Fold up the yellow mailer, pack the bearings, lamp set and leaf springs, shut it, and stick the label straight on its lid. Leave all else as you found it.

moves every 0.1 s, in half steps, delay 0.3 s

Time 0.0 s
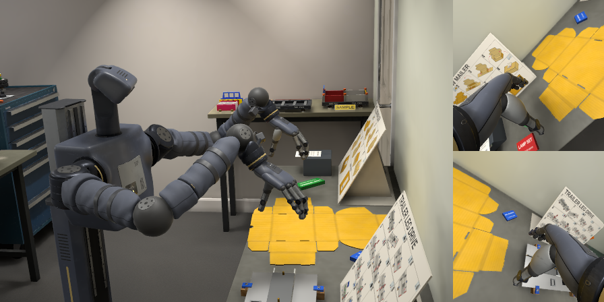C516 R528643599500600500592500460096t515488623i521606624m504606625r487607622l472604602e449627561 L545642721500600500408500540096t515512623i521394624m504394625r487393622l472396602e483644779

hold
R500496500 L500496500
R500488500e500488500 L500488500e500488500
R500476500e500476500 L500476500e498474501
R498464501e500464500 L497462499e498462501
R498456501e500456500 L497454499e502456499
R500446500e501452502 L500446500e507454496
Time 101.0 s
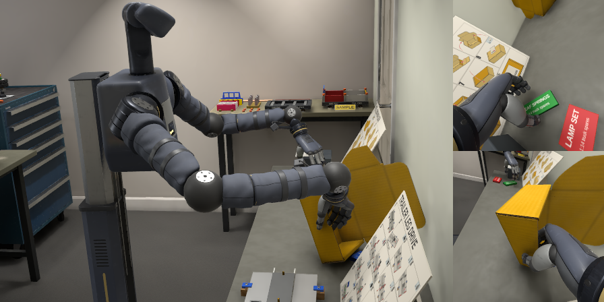C516 R554654599470593520557500582012t515535623i521560625m504562625r487563621l473565609e481609550 L566669753500600500447500585064t515493624i521414625m504414626r488413622l473411609e478627783

R500500500t500506500i500494500m500495500r500495500l500495500
Rt500505500i500494500m500495500r500495500l500495500
Rt500505500i500494500m500494500r500495500l500495500
Rt500502500m500497500r500495500l500495500
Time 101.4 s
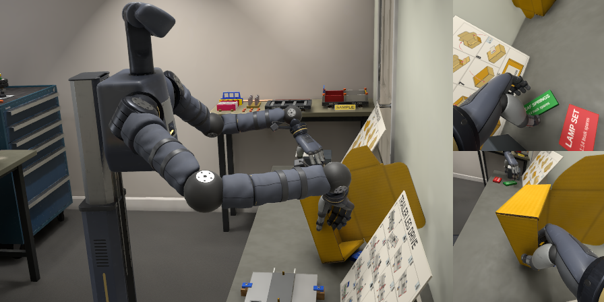C516 R554654599469593521557500582007t515536625i521558626m504558625r487558622l473560609e481609550 L566669753500600500447500585064t515493624i521414625m504414626r488413622l473411609e478627783

Rt501515494i499492496m500497498r501495500l500494500
Rt504529486i499485493m501494496
Rt505538477i498480489m501491494r501494497
Rt505536479r501493497
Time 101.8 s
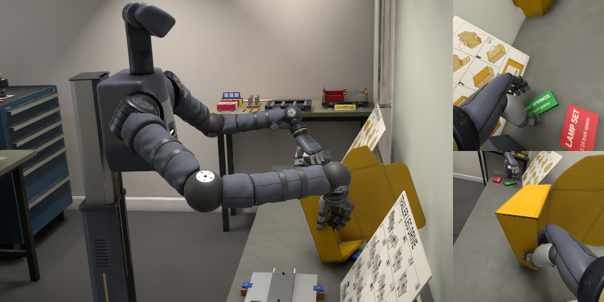C516 R554654599470593521557500582000t515538625i521553626m504553626r487552622l473554609e481609550 L566669753500600500447500585064t515493624i521414625m504414626r488413622l473411609e478627783

Ri496478489m500490495l500499500
hold
hold
R493500504498500497500t504536480
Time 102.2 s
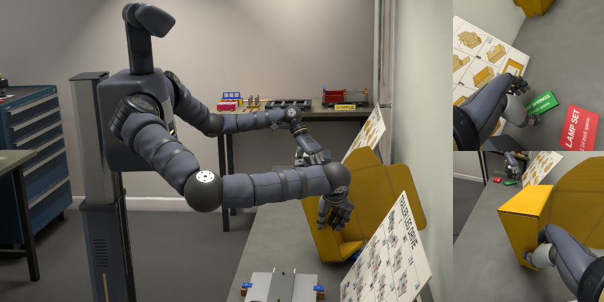C516 R554654599470593521556500583000t516541624i522553625m504553625r487551622l473550609e481609550 L566669753500600500447500585064t515493624i521414625m504414626r488413622l473411609e478627783

R487500510493502492500
R478500518486506485500
R471500526481506479500
R464504533479506475500
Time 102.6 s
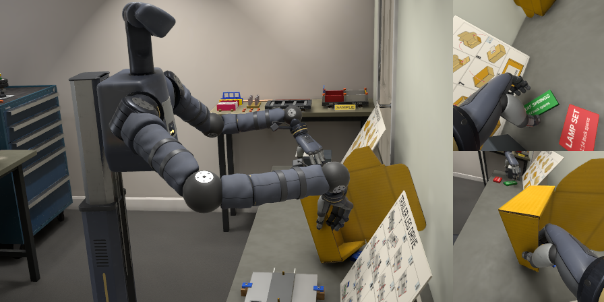C516 R554655600471594520556500583000t516541624i522553626m503552625r487550622l473550609e481609550 L566669753500600500447500585064t515493624i521414625m504414626r488413622l473411609e478627783

R461508537475508473500
R459512540473508470500
R460514542473508470500
R461518544471508471500
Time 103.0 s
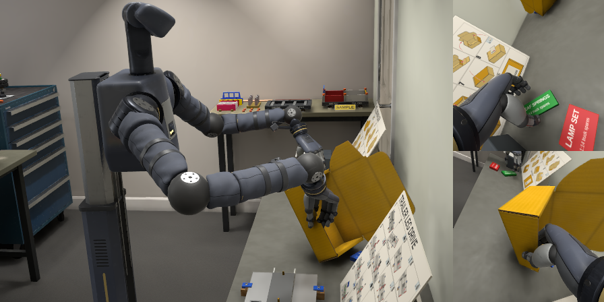C516 R548655605487599507560502580000t516541624i522553626m503552625r487550622l473550609e473607544 L566669753500600500447500585064t515493624i521414625m504414626r488413622l473411609e478627783

R465520544469510472500e501516506
R467524543469510472500e512528516
R471526542468508470500
R475530540469508472500
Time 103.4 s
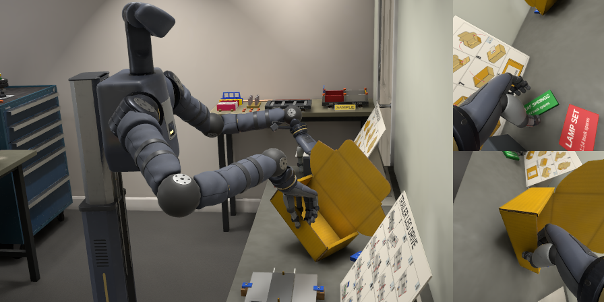C516 R540659613510599486566504575000t516541624i522554626m503552624r487549622l473550609e467607541 L566669753500600500447500585064t515493624i521414625m504414626r488413622l473411609e478627783

R477530536470508473500
R482530532471508475500
R485530530473508478500t503535480i497477488m502492496r501494497
R488528523477506481500
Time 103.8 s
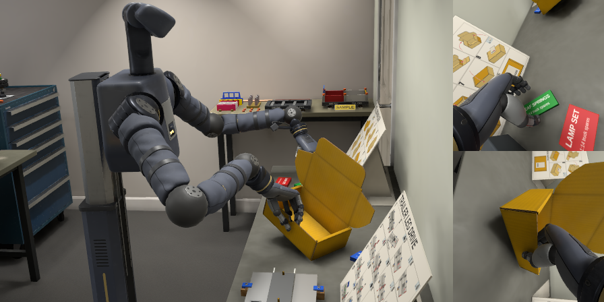C516 R534665621528589464572505570000t516541624i522554626m503551624r487549622l473550609e471616547 L566669753500600500447500585064t515493624i521414625m504414626r488413622l473411609e478627783

R491524519481504483500
R495518515484504489500
R495516512488504491500
R496512509490502492500
